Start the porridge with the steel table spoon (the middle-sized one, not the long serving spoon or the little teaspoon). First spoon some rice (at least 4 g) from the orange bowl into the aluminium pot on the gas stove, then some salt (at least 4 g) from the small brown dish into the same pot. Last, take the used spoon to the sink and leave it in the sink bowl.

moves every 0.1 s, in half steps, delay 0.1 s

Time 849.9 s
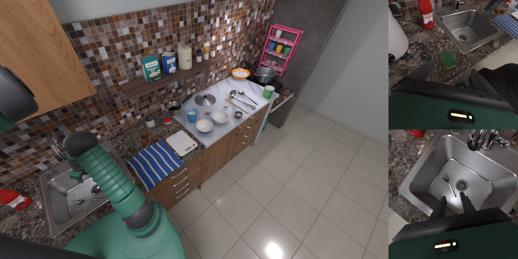C547 R329721363462593502504500600040e404603334 L283710247505571571600500494104e318602231

done
